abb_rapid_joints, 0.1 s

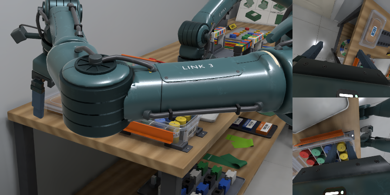R joints 109 25 -120 115 -81 63 -7, 374 -77 805, -1 1 -100, -100 -1 1, 31. L joints 84 47 -76 92 82 -79 52, 565 207 897, 31 -20 -93, 8 -97 24, 110. Torso joints 281. Base. Camera 3 802 1213, 46 -81 -36, -86 -50 4
T_ROB_R: MoveAbsJ [109.3,25.4,-119.6,115.1,-81.5,63.4,-7.2], vmax, fine, tool0;
T_ROB_R: g_MoveTo 31.1;
T_ROB_L: MoveAbsJ [84.5,46.8,-76.0,92.1,82.2,-79.0,51.6], vmax, fine, tool0;
T_ROB_L: g_MoveTo 110.0;
Set_torso [281.1];
Set_base [0.0,0.0,0.0];

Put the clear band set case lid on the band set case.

T_ROB_R: MoveAbsJ [109.2,25.4,-119.7,115.0,-81.6,63.3,-7.3], vmax, fine, tool0;
T_ROB_L: MoveAbsJ [90.7,42.7,-82.9,91.1,79.9,-79.0,53.5], vmax, fine, tool0;
Set_torso [282.4];
Set_base [-0.1,-0.1,0.0];
